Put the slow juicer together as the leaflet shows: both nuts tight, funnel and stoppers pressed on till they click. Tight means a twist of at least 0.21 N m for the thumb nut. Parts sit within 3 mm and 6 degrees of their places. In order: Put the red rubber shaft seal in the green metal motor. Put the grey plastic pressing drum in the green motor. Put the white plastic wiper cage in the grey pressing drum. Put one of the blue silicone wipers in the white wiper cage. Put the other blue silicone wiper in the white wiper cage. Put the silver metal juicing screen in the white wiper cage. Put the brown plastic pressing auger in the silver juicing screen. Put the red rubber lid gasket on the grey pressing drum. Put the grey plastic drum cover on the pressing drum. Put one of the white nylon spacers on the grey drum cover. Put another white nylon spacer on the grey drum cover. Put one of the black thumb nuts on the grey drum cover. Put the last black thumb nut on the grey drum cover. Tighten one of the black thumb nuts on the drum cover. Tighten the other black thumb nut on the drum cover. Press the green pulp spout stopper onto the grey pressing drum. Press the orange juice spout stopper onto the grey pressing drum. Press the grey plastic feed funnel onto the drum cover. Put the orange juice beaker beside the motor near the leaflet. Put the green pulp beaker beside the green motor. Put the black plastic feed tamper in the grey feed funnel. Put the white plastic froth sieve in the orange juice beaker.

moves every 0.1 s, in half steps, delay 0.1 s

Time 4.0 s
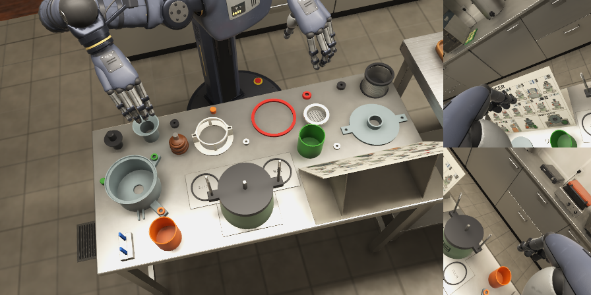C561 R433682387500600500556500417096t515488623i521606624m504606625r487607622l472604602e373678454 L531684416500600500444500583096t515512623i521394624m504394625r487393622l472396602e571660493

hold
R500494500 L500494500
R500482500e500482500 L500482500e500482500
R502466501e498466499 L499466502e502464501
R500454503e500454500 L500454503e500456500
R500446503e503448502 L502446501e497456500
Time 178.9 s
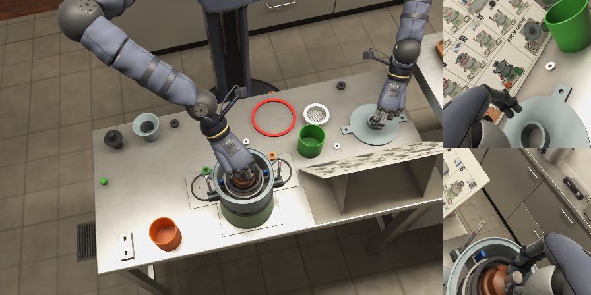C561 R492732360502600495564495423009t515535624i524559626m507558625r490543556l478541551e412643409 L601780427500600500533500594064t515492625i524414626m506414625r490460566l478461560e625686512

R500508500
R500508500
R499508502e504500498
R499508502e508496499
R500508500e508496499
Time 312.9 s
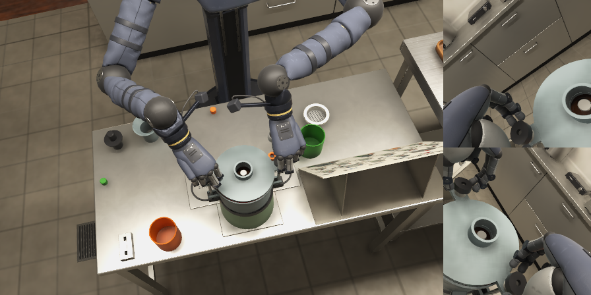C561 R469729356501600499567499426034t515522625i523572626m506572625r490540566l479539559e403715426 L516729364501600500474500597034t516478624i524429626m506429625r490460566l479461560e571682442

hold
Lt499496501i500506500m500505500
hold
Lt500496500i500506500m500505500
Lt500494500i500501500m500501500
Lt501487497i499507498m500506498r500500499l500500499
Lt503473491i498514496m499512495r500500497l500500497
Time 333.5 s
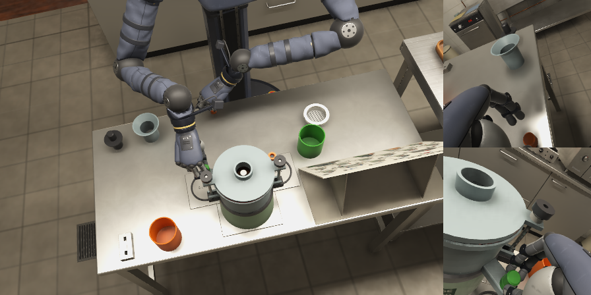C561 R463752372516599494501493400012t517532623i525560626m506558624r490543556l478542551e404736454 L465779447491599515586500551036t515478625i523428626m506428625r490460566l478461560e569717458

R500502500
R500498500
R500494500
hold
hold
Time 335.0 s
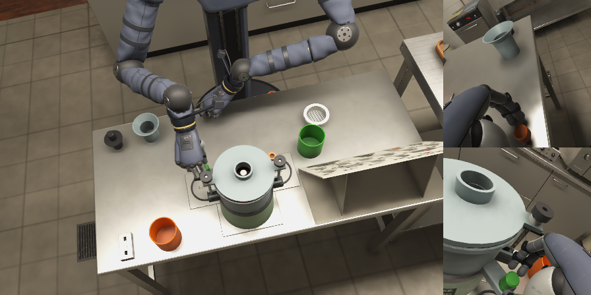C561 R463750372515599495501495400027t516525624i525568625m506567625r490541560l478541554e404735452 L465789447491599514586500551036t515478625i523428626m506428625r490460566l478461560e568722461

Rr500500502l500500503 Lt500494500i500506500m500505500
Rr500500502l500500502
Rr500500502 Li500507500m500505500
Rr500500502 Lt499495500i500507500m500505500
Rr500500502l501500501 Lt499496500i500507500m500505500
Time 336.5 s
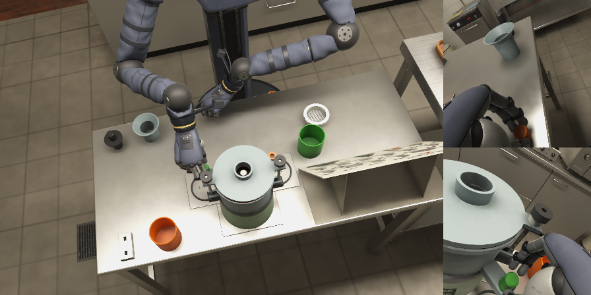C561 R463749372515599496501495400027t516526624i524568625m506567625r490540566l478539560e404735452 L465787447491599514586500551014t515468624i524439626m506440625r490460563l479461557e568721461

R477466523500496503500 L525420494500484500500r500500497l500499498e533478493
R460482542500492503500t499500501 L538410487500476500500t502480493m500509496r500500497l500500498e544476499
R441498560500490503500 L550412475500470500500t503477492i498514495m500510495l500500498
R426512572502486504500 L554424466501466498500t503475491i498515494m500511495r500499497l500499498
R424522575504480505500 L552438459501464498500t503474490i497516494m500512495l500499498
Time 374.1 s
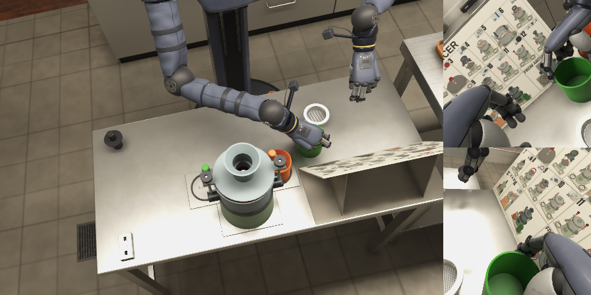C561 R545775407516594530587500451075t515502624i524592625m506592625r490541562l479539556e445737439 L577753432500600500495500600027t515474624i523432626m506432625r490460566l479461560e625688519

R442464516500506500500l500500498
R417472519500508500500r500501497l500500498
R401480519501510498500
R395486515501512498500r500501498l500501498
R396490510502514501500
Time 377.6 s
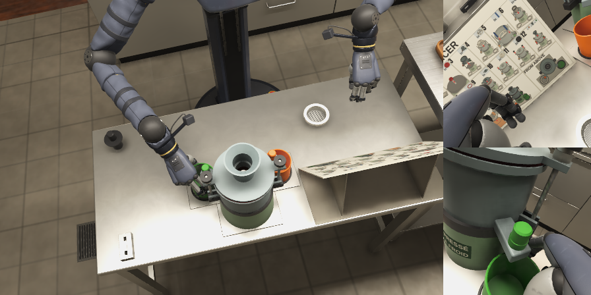C561 R458772374532594513535500407075t515502624i524592626m506592625r490542556l478541551e385723455 L577753432500600500495500600027t515474624i523432626m506432625r490460566l479461560e625688519

R500508500
R500508500
R500508500
R502510501
R502510501
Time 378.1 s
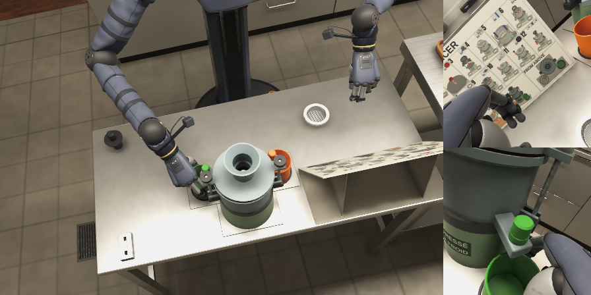C561 R458774374533594513535501406075t515502624i524592626m506592625r490542556l478541551e386724455 L577753432500600500495500600027t515474624i523432626m506432625r490460566l479461560e625688519

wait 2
Rt501515500i499493500m500494500r500501500l500501500
Rt500505500i500497500m500498500
Rt500499500i500501500m500501500r500499500l500499500
Rt500498500i500502500m500502500r500499500l500499500
Rt500497500i500503500m500503500
R500502500t500496500i500504500m500504500
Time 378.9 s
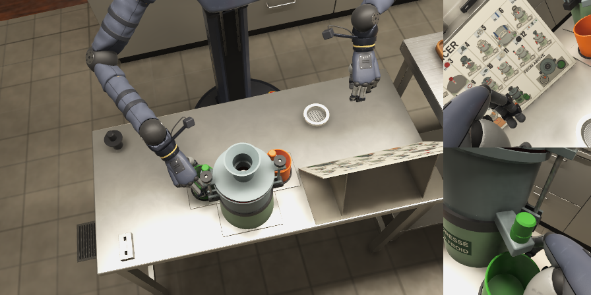C561 R458775374533594513535500406079t515500624i524594625m506593625r490542556l478541551e386724455 L577753432500600500495500600027t515474624i523432626m506432625r490460566l479461560e625688519

Rt500490499i499507500m500511500r500500503l500500503
Ri499505500m500509500r500499503l501499503
Ri499504500r500499507l501499506
Ri500503500
Rl501499504
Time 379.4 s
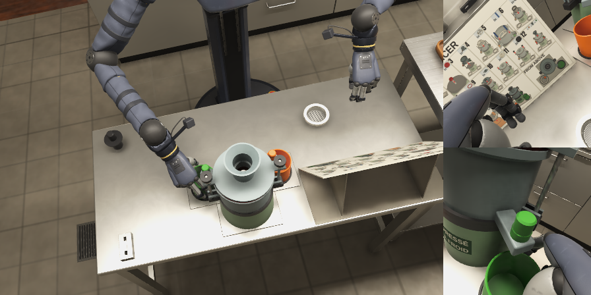C561 R458776374533594513535501407096t515490623i523601625m506604625r490541560l478540555e386724455 L577753432500600500495500600027t515474624i523432626m506432625r490460566l479461560e625688519

Rr500500502
Rr500500502l500500502
Rr500500502
Rl500500501
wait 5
R499496502
R497484500
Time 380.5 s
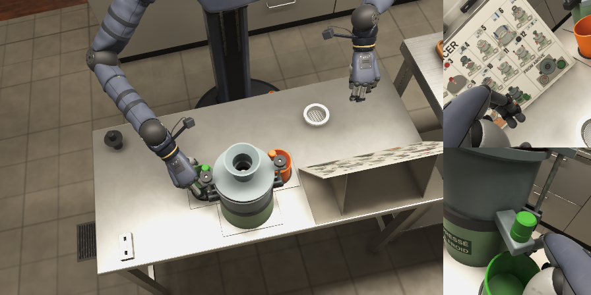C561 R458775374533594513535501407096t515489623i523603625m506604625r490540566l478539560e386724455 L577753432500600500495500600027t515474624i523432626m506432625r490460566l479461560e625688519

R496470502
R495462504
R493464502
R497476500
hold
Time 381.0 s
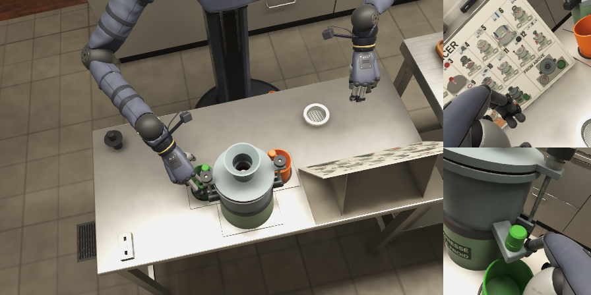C561 R457768375533594513535500406096t515489623i523603625m506604625r490540566l478539560e383721455 L577753432500600500495500600027t515474624i523432626m506432625r490460566l479461560e625688519

hold
hold
R481492498499502502500t500513501i500493500m500491500
R458482498499504502500t500516501i500490500m500488500
R430482502499506504500t500515501i500490500m500488500
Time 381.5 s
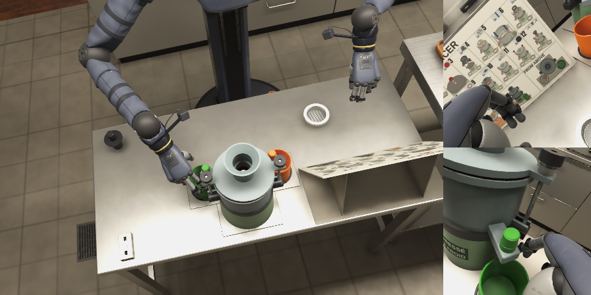C561 R454766374532594512534500406088t515496624i523598626m506599625r490540566l478539560e382720455 L577753432500600500495500600027t515474624i523432626m506432625r490460566l479461560e625688519

R405486508498510506500t500513500i500491499m500488500
R395488515497514508500t500514500i500489500m500488500
R393490523497516510500t500513500i500489500m500488500
R395494530496520515500t500505500i500488500m500488500
R399496538498522516500t500502500i500490500m500495500e467462568
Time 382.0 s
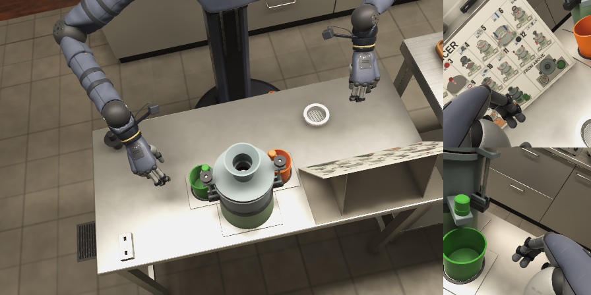C561 R428762378526596506523500403049t515517624i523581626m506580625r490540566l478539560e368705464 L577753432500600500495500600027t515474624i523432626m506432625r490460566l479461560e625688519

R403496546499524517500t500502500i500495500m500495500e482488582
R405498553498526519500i500497500
R408500560498526519500t500501500m500498500
R410502567501524518500t501507499i500495499m500496499r500500499l501500499
R417504575502522514500t500503500i500498500m500499500r500499500l501500500e521518603
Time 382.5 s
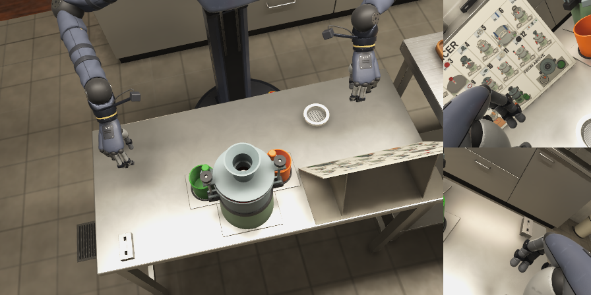C561 R401761392511599500500500400039t515519624i523573625m506574625r490540566l478539560e363701487 L577753432500600500495500600027t515474624i523432626m506432625r490460566l479461560e625688519

R423504579500518513500t500501500i500501500r500500501e542538612
R429508584501516511500t500497500r500500501e561550611
R438512583503512510500t500498500m500501500e571550598
R457516565502508507500e565542573
R476518544502504504500e550530544
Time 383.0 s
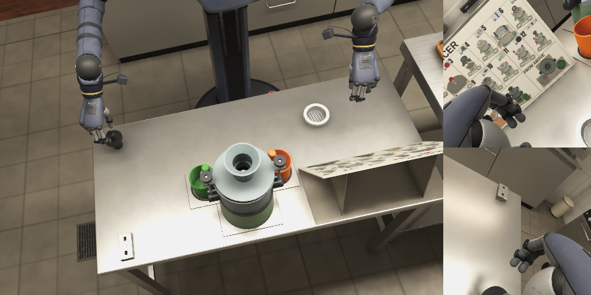C561 R382763414501600499485500401038t515521624i523573625m506573625r490540566l479539560e376711516 L577753432500600500495500600027t515474624i523432626m506432625r490460566l479461560e625688519

R488512521e527516521
Re509506505
hold
R500500500500502500500
hold
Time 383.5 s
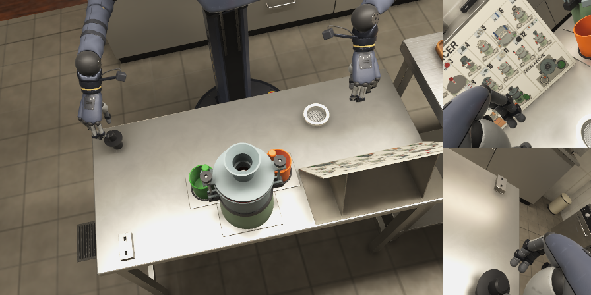C561 R380765418500600500484500401038t515520624i523573625m506573625r490540566l479539560e383715522 L577753432500600500495500600027t515474624i523432626m506432625r490460566l479461560e625688519

hold
R501514498
R501530498
R500538500
R500538500
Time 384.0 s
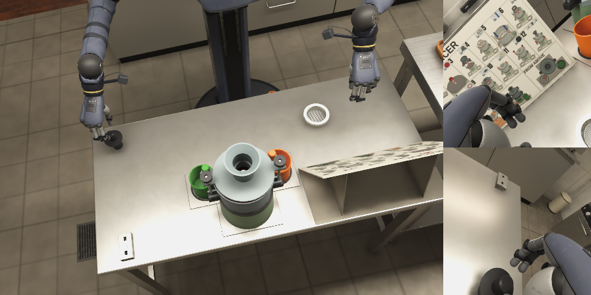C561 R380771418500600500483500401038t515520624i523573625m506573625r490540566l479539560e385717522 L577753432500600500495500600027t515474624i523432626m506432625r490460566l479461560e625688519

R500534500
R500528500
R500516500
hold
hold
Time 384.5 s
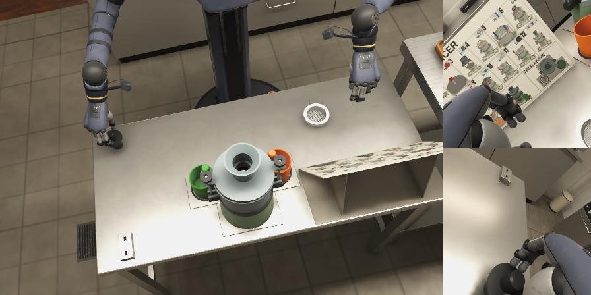C561 R380776418500600500483500401038t515520624i523573625m506573625r490540566l479539560e386719521 L577753432500600500495500600027t515474624i523432626m506432625r490460566l479461560e625688519

hold
Rt500505500i500495500m500496500 Lt500499500i500502499
Lt500494499i500504499m500502499r500500499l500500499
Rt500505500i500495500m500496500 Lt500499500i500502500m500501500r499500500l501500500
Rt500504500i500495500m500495500 Lt500494499i500503500m500503500r500500499l500500499
Rt500503500i500495500 Lt500503501i500498500m500499501r500500501l500500501
Rt500503500i500495500m500495500
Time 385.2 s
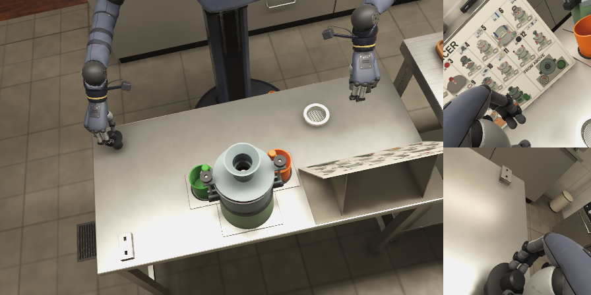C561 R380776418500600500483500401027t515526624i523568625m506568625r490540566l479539560e386719521 L577753432500600500495500600022t515471624i523435625m506434625r490460565l479461559e625688519

Rt500504500i500495500m500495500
Rt500499500i500497500 Ll501500500
Rt500503499i500498499m500499499
Rt501512497i499495498m500496498r500500498l500501498
Rt502521494i499492497m500493497r500500497l500500497
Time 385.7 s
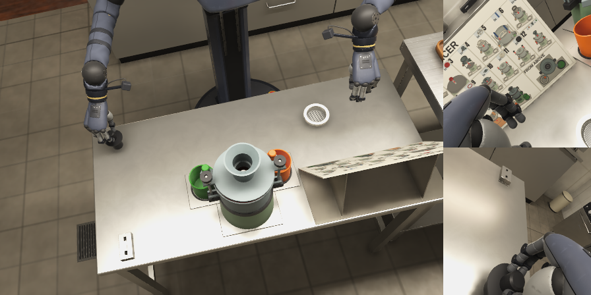C561 R380776418500600500483500401022t515526625i524563626m506563625r490540566l479539560e386719521 L577753432500600500495500600026t515474624i523433625m506433625r490460566l479461560e625688519

Rt502522493i499491497m500491496
R500488500500498500500i499489497m500490496r500500497l501500497 L494508505500504500500
R501468498r500500497 L482520514498506499500
R513444493500498500500l501501498 L467534523494512501500
R533424483500494500500t501517495i498491497m499491497r500500497l500500498 L457548530492520501500
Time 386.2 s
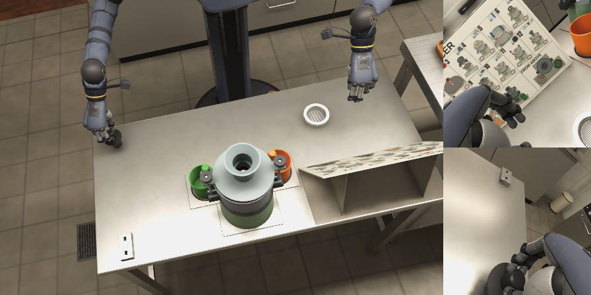C561 R380773418500600500484500401018t515530624i525562625m506564625r490540562l479539556e385718522 L575755433500600500497501600026t515474624i523433625m506433625r490460566l479461560e625689519

R550414475500492500500t501514496i498493497m499493497l500500498 L455554536490526500500
R562416469500492500500i498492497r500501497l500500498 L457552532487530500500
R568420464500490500500t502515496l500501498 L458552531488532503500
R572426462501488498500t502517495i498491498m500492497r500501498 L458558531489530504500
R575430462501488498500t502520494i498490497m500491497r500501498l500501499 L465556526490522503500
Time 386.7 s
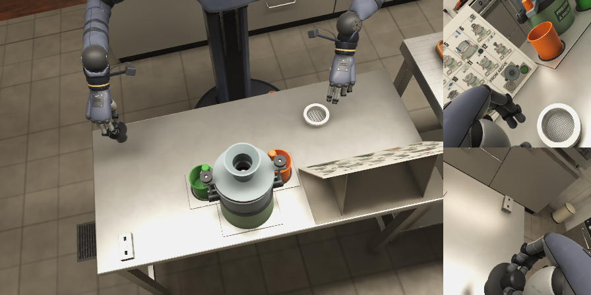C561 R394752411500600500491500400018t515529624i524562625m506563625r490541558l479540553e379716513 L563769441498599490522510597026t515474624i523433625m506433625r490460566l479461560e623694523

R576430461500486500500t502521493l500501499e461482404 L475548519494514501500
R578432459500484500500m500490496r499501499 L487532510497508500500
R580434459501482498500i498489496r499501499
R580436459501480498500
R580436459500480500500t502518494i499490497m500491496r500501499
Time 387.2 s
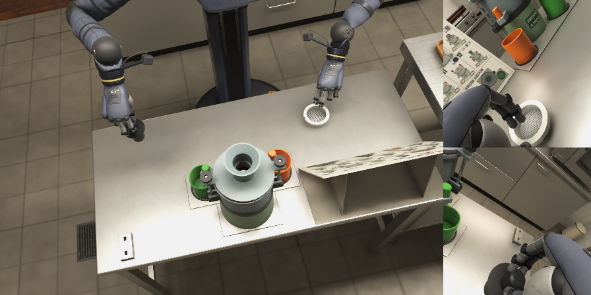C561 R415733400500600500505500400018t515530624i524562625m506563625r490542556l478541551e368711486 L557779446495599485534516593026t515474624i523433625m506433625r490460566l479461560e621700525

R580438459500480500500t502520493m500490496 L500500500
R581442461498480499500r500501500e481382391
R573450465500480497500e489364410
R550464475500486497500e500390442
R529474482e509468466
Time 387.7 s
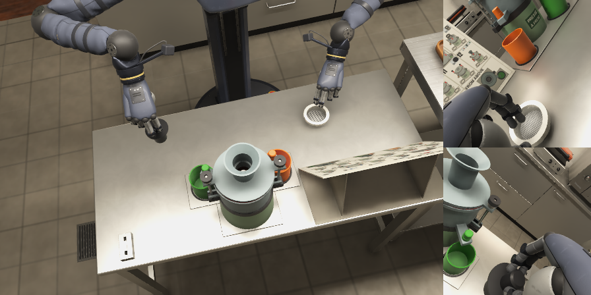C561 R436717389499600501524501403018t515530624i525562625m507564625r490543556l478541551e363683455 L557779446495599485534515593026t515474624i523433625m506433625r490460566l479461560e621700525

R527480485500494497500e521540466
R532482485500492497500e535568459
R532482482498492499500e540566458
R542474479500490500500t503520493i497489496e553562445
R565458469500486500500e575552419
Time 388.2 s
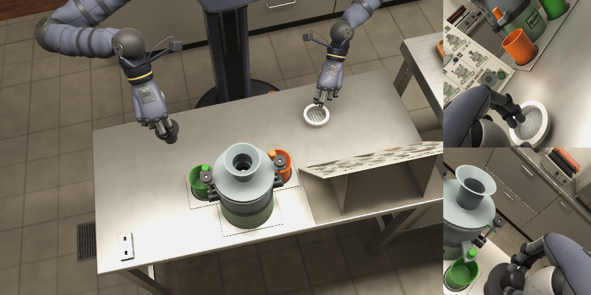C561 R444711384500600500530500405018t515530624i525562625m507564625r490543556l478541551e369689444 L557779445495599485534515593026t515474624i523433625m506433625r490460566l479461560e621700525

R582448460500484500500e589528405
R590446456500484500500t502518495i498490497m499491497e595508407
R590448456498486499500t502514496i499492497m499493497
R590450456498488499500
R590454456498490499500i499492498
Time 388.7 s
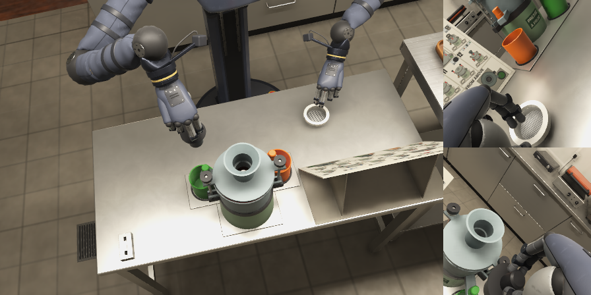C561 R465698374500600501543501410018t516529624i524562625m506563625r490543556l478541551e393695421 L557779445495599485534515593026t515474624i523433625m506433625r490460566l479461560e621700525

R591462454498490499500t501515495
R586476458498492499500t501518495i498491497m500492497
R574494464498494499500t501519494i498489496m500491496
R551516474498496499500t501520493
R525538487498498499500
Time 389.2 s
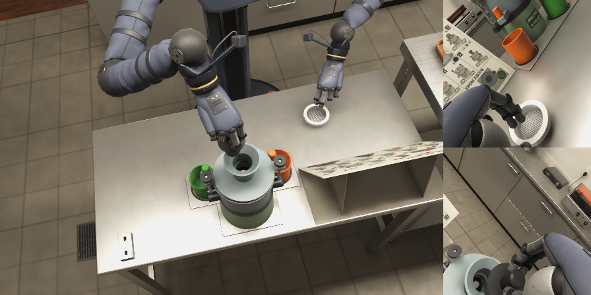C561 R489690362500600501551501414018t516529624i524562625m506563625r490543556l478541551e417690407 L558779446495599485534515593026t515474624i523433625m506433625r490460566l479461560e621700525

R506550495498498499500t501518494i498491497m500492497
R498552499t501514496i499493498m500494498
R498548499
R500544500
R502532501
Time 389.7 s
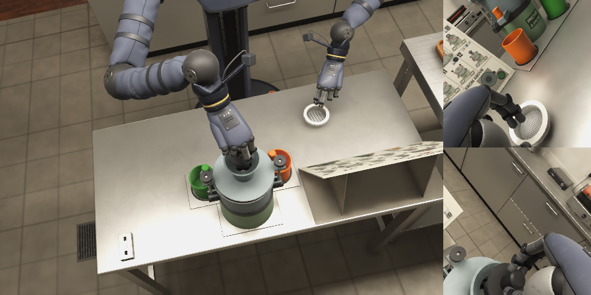C561 R492703360500600500552500415018t516530624i524562625m506563625r490543556l478541551e417697409 L557779446495599485534515593026t515474624i523433625m506433625r490460566l479461560e621700525

R499516502
hold
hold
hold
R502500501
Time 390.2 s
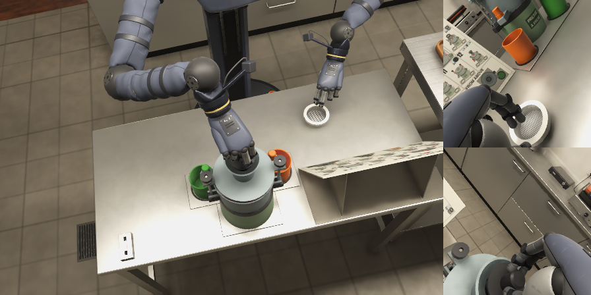C561 R492707360501600500552500415018t516529624i524562625m506563625r490543556l478541551e416699411 L557779446495599485534515593026t515474624i523433625m506433625r490460566l479461560e621700525

R502504501497500500500
R500506503
R499508502
R500508500
R500508500
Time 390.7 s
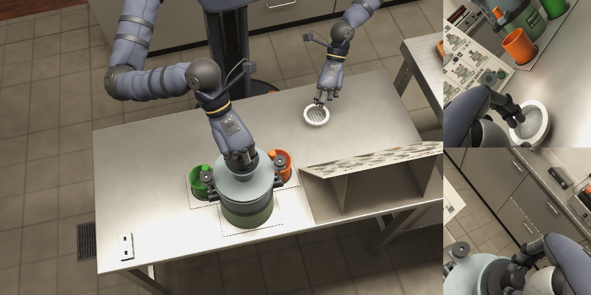C561 R492709360500600499552499415018t516529624i524562625m506563625r490543556l478541551e416700411 L557779446495599485534515593026t515474624i523433625m506433625r490460566l479461560e621700525

R500508500
R500508500
R500508500
R498508499
R497506500
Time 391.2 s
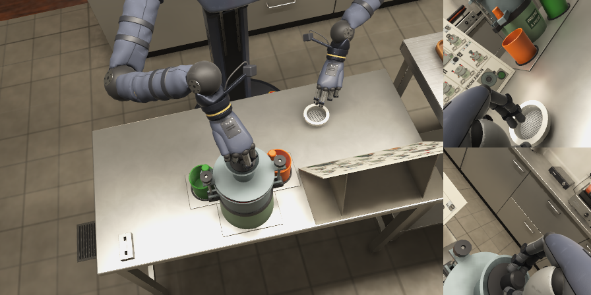C561 R492711360500600499552499415018t516529624i524562625m506563625r490543556l478541551e415701412 L557779446495599485534515593026t515474624i523433625m506433625r490460566l479461560e621700525

hold
R500502500i498492497
hold
R500500500t501516495i498491497m500492496
Rt501517495
hold
Rm500492497
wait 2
Rt501513496i499493498m500494498 L500520500
Rt500504499i500498499m500498499 L500540500
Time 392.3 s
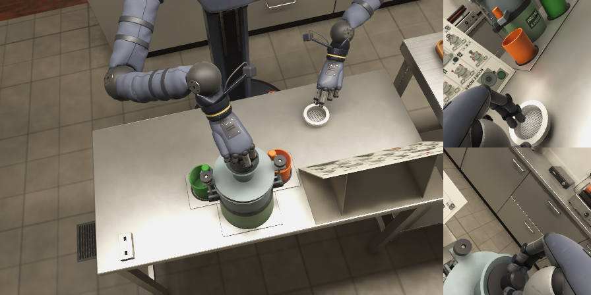C561 R492711360500600499552499415018t515529624i524562625m506563625r490543556l478541551e415701412 L557779446495599485534515593026t515474624i523433625m506433625r490460566l479461560e621700525

Rt500499500i500501500m500501500 L500546500
Rt500498500i500502500m500502500 L498540499
Rt500497500i500503500m500503500 L500524500
Rt500497500i500504500m500504500
Rm500503500
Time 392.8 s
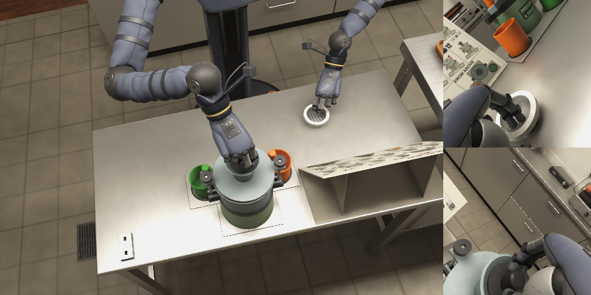C561 R492711360500600499552499415023t515527624i524564625m506566625r490543556l478541551e415701412 L557789445495599485534515593026t515474624i523433625m506433625r490460566l479461560e618706524

Ri500503500r500500503l501498502
Rr500499504l500498505 Lt500495500i500503500m500504500
Rm500501500r500496505l501498505 Lm500505500
Ri500501500r500498505l500499503 Lt500495500i500503500m500505500
Rr500500504l500500502 Lt500495500i500503500m500505500
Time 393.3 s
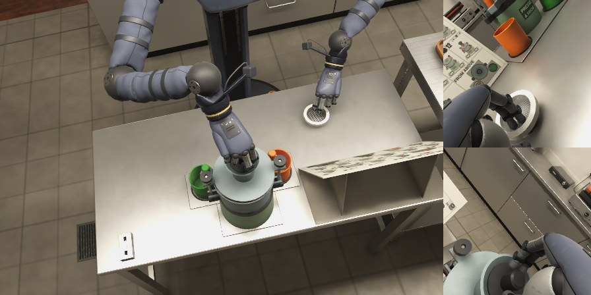C561 R492711360500600499552499415029t515525624i524569625m506569625r490541560l478539555e415701412 L557789446495599485534516593020t515471624i523435625m506436625r490460566l479461560e618706524

Rr500501503l500500502 Lt500496500i500503500m500505500
Rr500500502 Lt500496500i500503500m500505500
Rr500500502l501500502 Lt500496500i500504500m500505500
Lt500497500m500501500
Rr500500501 Lt499500500i500504501
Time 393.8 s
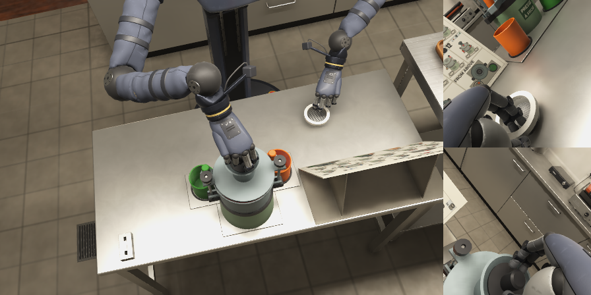C561 R492711360500600499552499415030t515525624i524569625m506569625r490541565l478539558e415701412 L557789446495599485534515593010t515465625i523439625m506442626r490460566l479461560e618706524

Rl500500501 Lt500498499i500499500m500502499
Lt500491497i500502499m500506498r500500499l500500499
Lt501484495i499505498m500508497r500500497l500500497
R500496500 L498496499t502482494i499508497m499509496
R500480500 L498478499t501483494r500500497l501500497
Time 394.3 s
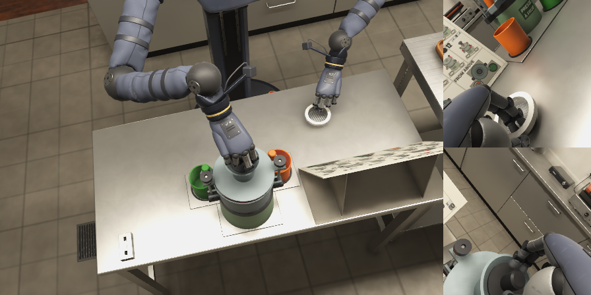C561 R492711360500600499552499415030t515525624i524569625m506569625r490541566l479539560e415701412 L557789446495599485534515593007t516464624i524440625m506443626r490460565l479461559e618706524

R499462502 L496456495i499508497m499509496r500500497l501499497
R495450504 L490432477
R485448509500502500500 L479418456r500500497l500500498
R467466517 L468422437r500500497l500500498
R445490525 L459434425e496504424
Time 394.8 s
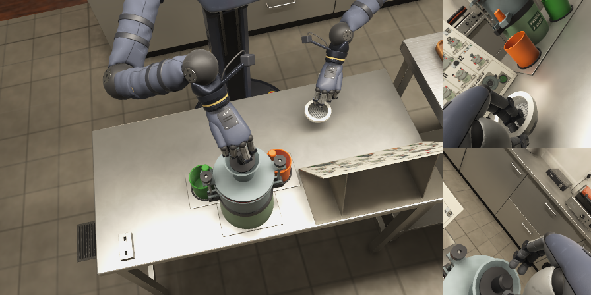C561 R491701361500600498551498414030t515525624i524569625m506569625r490541566l478539560e416697410 L555775440495599485533516593006t515463624i524441625m506443626r490460561l479460555e621701521

R427514535502504501500 L451446416r500499497l500499498e486512411
R418530540 L446458413e474520406
R416542543500504500500 L439472412e462528402
R418548543501506498500 L433484413r500499499l500499499e452530402
R421550543503508500500 L431494416e443530407
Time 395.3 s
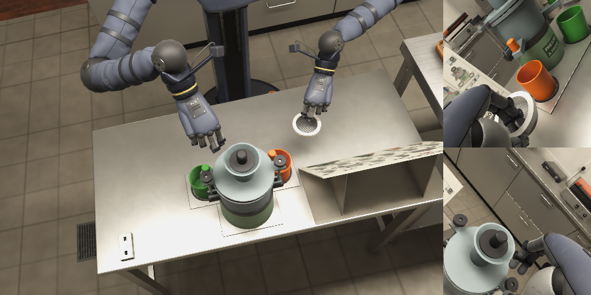C561 R472706371500600498549498413030t515525624i524569625m506569625r490541566l479539560e396699420 L541762418495599486534515593006t515463624i524441625m506443626r490459557l479459552e615705497

R422552541502508501500 L433504420e439526415
R421556540502508501500 L442510435r499499499e444520431
R422556538502510501500 L454510452
R428554538502508501500 L466508466
R433552537500508500500 L474506475
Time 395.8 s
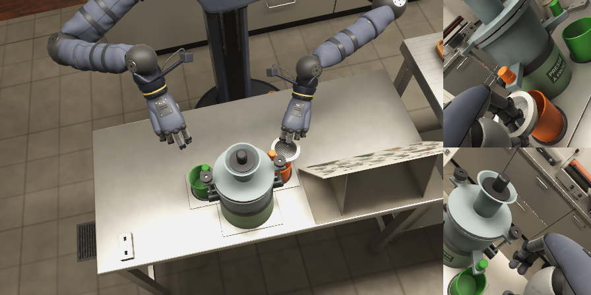C561 R450721382500600499541499409030t515525624i524569625m506569625r490541566l479539560e372693443 L524763398495599486534515593006t515463624i524441625m506443626r490458556l478458551e600711476

R441550533500506500500e453322547 L485504483
R445548531502504501500e487326523 L495502494
R444548530503506500500e504370518
R437554532501506498500
R429560536500504500500
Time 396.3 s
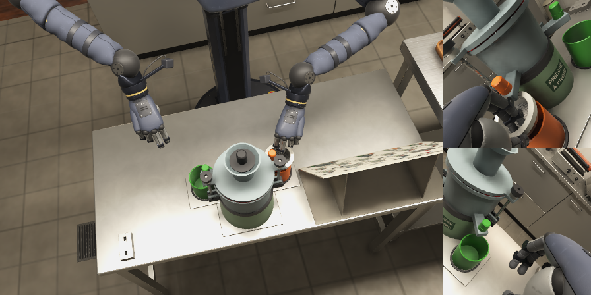C561 R434734391500600500536500407030t515525624i524569625m506569625r490541566l479539560e362654455 L521764395495599485534515593006t515463624i524441625m506443626r490458556l478458551e596713472

R428564538500504500500
R436562534500504500500
R456550524
R473536515
R489520507
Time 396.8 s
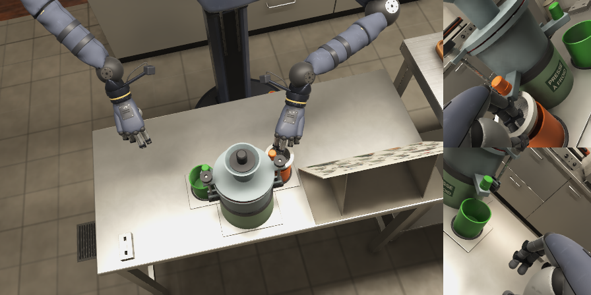C561 R416751400500600500533500406030t515525624i524569625m506569625r490541566l479539560e362649460 L520764395495599485534515593006t515463624i524441625m506443626r490458556l478458551e596713473

R496506502
hold
hold
hold
L496502499500498497500
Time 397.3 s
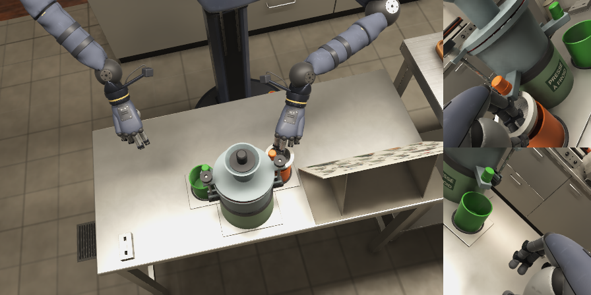C561 R415753401500600500533500406030t515525624i524569625m506569625r490541566l479539560e361649460 L520764395495599485534515593006t515463624i524441625m506443626r490458556l478458551e596713473

L493506499501498496500
L494508501
L499510502
L499510502
L500510500
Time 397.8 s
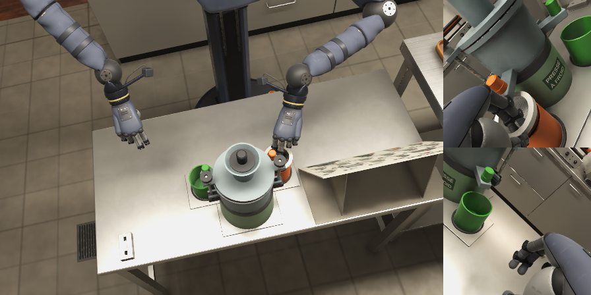C561 R415753401500600500533500406030t515525624i524569625m506569625r490541566l479539560e361649460 L520767395497599486533514593006t515463624i524441625m506443626r490458556l478458551e594714472

L500510500
L500510500
L500510500
L502510501
L502510501
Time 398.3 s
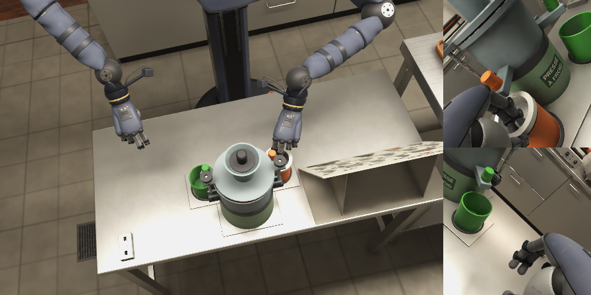C561 R415753401500600500533500406030t515525624i524569625m506569625r490541566l479539560e361649460 L520770395497599486533514593006t515463624i524441625m506443626r490458556l478458551e594716473

L500510500
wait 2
Lt501485495r500499500
Lt501493498i499504499m500504498
Lt500501500i500499500m500499500r500501500
Lt500502500i500498500m500498500r500501500
Lt500503500i500497500m500497500
